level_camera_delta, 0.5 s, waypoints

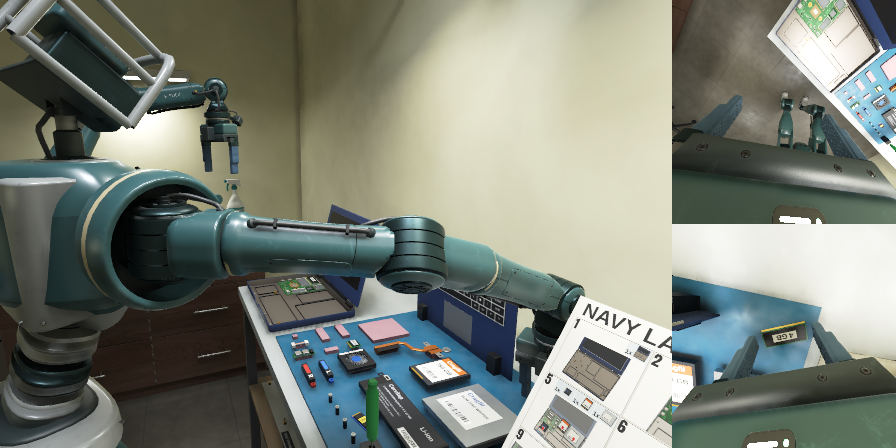R 379 455 615, 13 98 12, 71 -1 -71, 76. L -324 84 1116, 0 100 0, 78 0 -63, 110. Base. Camera 490, 0 21 98, 100 1 0

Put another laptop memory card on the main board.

R500516501 L500500500 B500500500
